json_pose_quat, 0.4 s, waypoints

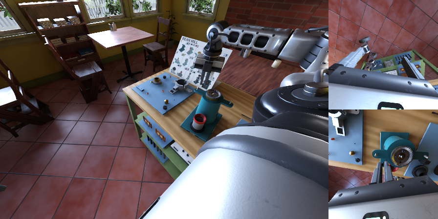R 334 -518 1015, 0 0 -100, -91 -42 0, 7. L 358 240 1004, 0 0 -100, 87 -50 0, 110. Base. Head -42 47. Camera 98 -53 1344, 51 -46 -73, -67 -74 0
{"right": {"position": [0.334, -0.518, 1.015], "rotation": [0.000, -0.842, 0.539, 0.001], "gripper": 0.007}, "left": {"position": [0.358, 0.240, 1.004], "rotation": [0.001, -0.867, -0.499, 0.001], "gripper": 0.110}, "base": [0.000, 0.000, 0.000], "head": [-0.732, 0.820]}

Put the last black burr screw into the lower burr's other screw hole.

{"right": {"position": [0.335, -0.518, 1.014], "rotation": [0.002, -0.842, 0.539, -0.002], "gripper": 0.000}, "left": {"position": [0.359, 0.241, 1.004], "rotation": [0.001, -0.866, -0.499, 0.002]}, "base": [-0.061, 0.000, 0.000]}
